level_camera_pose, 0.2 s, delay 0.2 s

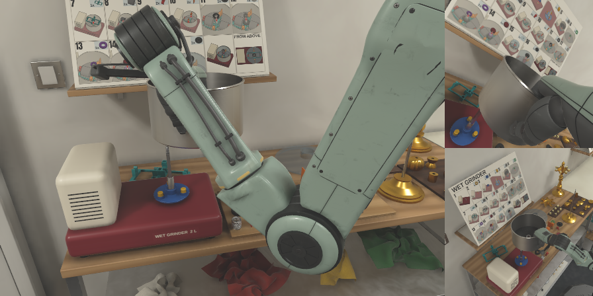R -89 246 651, 5 97 26, 19 -26 95, 0, tips 19 43 149, 26 60 149, 6 61 148, -16 68 145. Base. Camera 562, -1 43 90, 100 3 0
R478561413505597526519474595000t500500500i500500500m500500500r500500500 B500500500

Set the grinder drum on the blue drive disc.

R460563407505595531515469594000t506545478i499477488m499492495r500496499
